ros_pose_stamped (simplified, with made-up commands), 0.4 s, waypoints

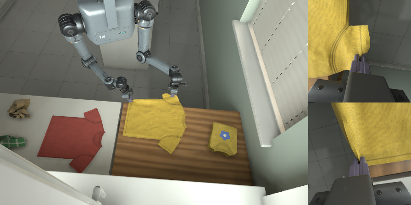R 348 13 807, 12 23 -97, 90 -45 0, 5. L 412 334 807, 0 0 -100, -89 45 0, 4. Base. Camera 1164 -182 2093, -48 23 -84, 36 93 5
right_pose: {position: {x: 0.3477, y: 0.0135, z: 0.8069}, orientation: {x: -0.843, y: -0.522, z: -0.111, w: 0.067}}
right_gripper: {position: 0.0046}
left_pose: {position: {x: 0.4125, y: 0.3344, z: 0.8069}, orientation: {x: 0.525, y: -0.851, z: -0.001, w: 0.000}}
left_gripper: {position: 0.0037}
base: {forward: 0.0000, left: 0.0000, turn_left: 0.000}

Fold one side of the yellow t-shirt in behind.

right_pose: {position: {x: 0.3481, y: 0.0139, z: 0.8097}, orientation: {x: -0.845, y: -0.519, z: -0.109, w: 0.065}}
right_gripper: {position: 0.0067}
left_pose: {position: {x: 0.4122, y: 0.3337, z: 0.8161}, orientation: {x: 0.525, y: -0.851, z: -0.002, w: -0.028}}
left_gripper: {position: 0.0000}
